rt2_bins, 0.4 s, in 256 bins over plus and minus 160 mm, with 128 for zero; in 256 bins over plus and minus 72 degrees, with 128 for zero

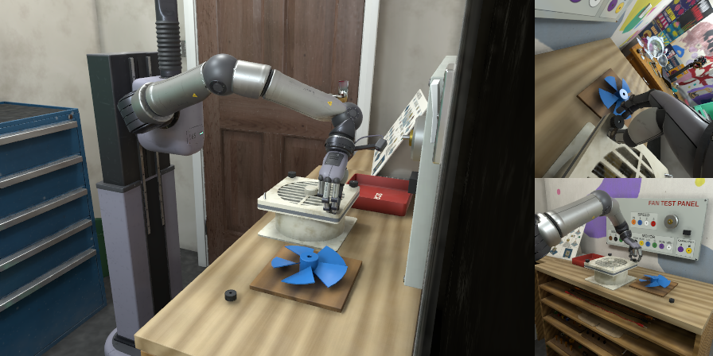R 597 -179 109, 0 0 -100, -5 -100 0, 27, tips 12 19 104, 20 59 106, 5 59 105, -9 34 56. Base. Camera 803 -1007 463, -38 86 -33, 91 41 0

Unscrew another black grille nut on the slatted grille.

0 128 128 128 128 128 99 169 128 128 128 128 128 128 128 128 128 128 128 128 128 128 128
